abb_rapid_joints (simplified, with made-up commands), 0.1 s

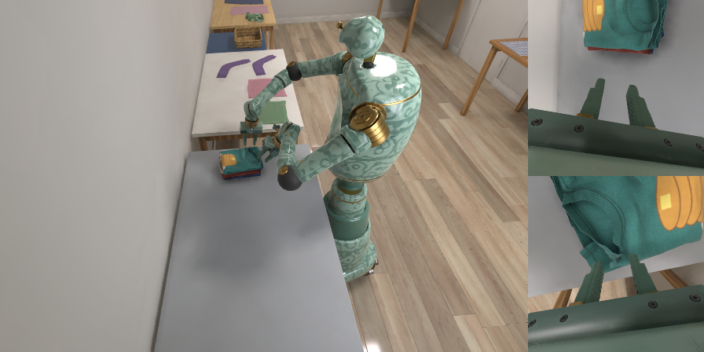R joints 72 29 -95 78 91 -77 -29, 523 -165 120, 13 3 -99, 96 26 14, 38. L joints 58 20 -90 112 53 -107 42, 427 17 179, 59 -7 -81, -81 -14 -57, 32. Torso joints 448. Base. Camera 264 1103 1135, 11 -71 -70, -99 -12 -4
T_ROB_R: MoveAbsJ [72.2,28.9,-95.3,77.5,91.3,-77.2,-29.3], v10, fine, tool0;
T_ROB_R: g_MoveTo 38.5;
T_ROB_L: MoveAbsJ [58.3,19.9,-89.6,111.8,53.4,-106.7,42.2], v10, fine, tool0;
T_ROB_L: g_MoveTo 32.5;
Set_torso [447.6];
Set_base [0.0,0.0,0.0];

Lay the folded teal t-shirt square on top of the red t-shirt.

T_ROB_R: MoveAbsJ [70.3,26.8,-95.1,72.8,91.7,-76.2,-32.3], v200, fine, tool0;
Set_base [-0.1,0.1,0.0];
